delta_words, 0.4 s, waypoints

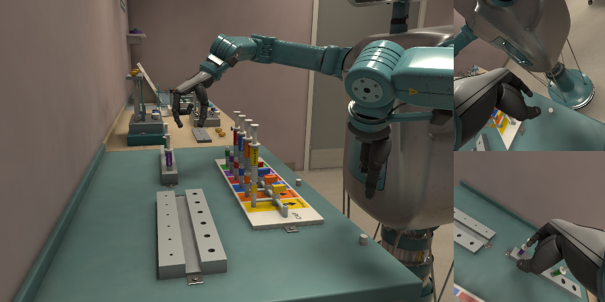R -96 176 929, 3 97 -26, -98 -2 -20, 22, tips 16 21 124, 16 73 125, 6 43 74. L 248 223 588, 0 100 0, -32 0 -95, 16, tips 15 -25 125, 16 -69 125, 6 -43 74. Base. Camera 335, 0 26 96, 100 0 0

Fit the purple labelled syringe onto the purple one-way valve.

R left 57 down 16 near 8 tipaway 1t500500500i500500500m500500500 L right 0 open 1t500500500i500501499m500500500 B500500500
